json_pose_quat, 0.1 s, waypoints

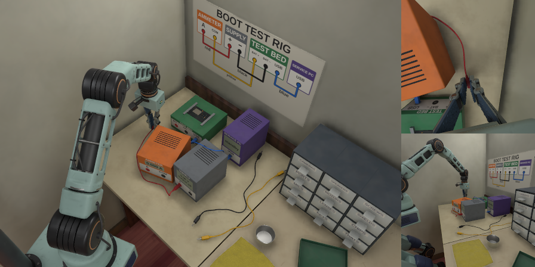R 604 108 812, 1 0 -100, 8 100 0, 10. Base. Camera -216 -428 1902, 60 24 -76, 38 -92 1
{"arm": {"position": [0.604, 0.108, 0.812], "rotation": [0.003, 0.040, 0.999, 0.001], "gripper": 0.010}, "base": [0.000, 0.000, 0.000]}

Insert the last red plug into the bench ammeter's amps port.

{"arm": {"position": [0.509, 0.129, 0.830], "rotation": [0.001, 0.041, 0.999, 0.001], "gripper": 0.000}, "base": [0.001, 0.000, 0.000]}
